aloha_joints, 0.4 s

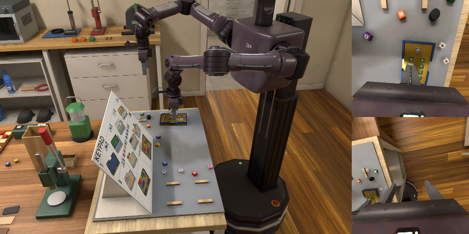R joints 135 60 -135 93 -84 20 -41, 478 -408 188, 0 0 -100, -40 -92 0, 77. L joints 99 -8 -111 79 -69 13 -26, 435 -101 48, 0 0 -100, -39 -92 0, 3. Torso joints 685. Base. Camera 828 955 800, -30 -78 -56, -93 37 -3
[1.724, -0.140, -1.942, 1.372, -1.210, 0.219, -0.451, 0.03, 2.348, 1.046, -2.363, 1.616, -1.463, 0.353, -0.719, 0.70, 0.685, 0.000, 0.000, 0.000]

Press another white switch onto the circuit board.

[1.728, -0.133, -1.936, 1.390, -1.213, 0.215, -0.442, 0.16, 2.355, 1.050, -2.362, 1.623, -1.469, 0.352, -0.716, 0.70, 0.685, 0.000, 0.000, 0.000]
